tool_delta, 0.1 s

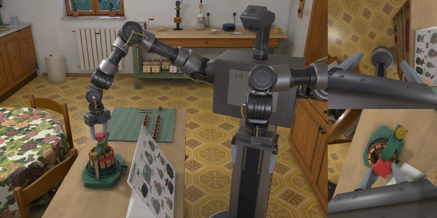R -312 719 1266, 0 100 0, 77 0 64, 49. L 277 594 842, 1 100 0, -88 1 47, 110. Base. Camera 932, -1 42 91, 100 2 0

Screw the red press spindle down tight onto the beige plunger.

R500500500500500533497 L500500500 B500500500
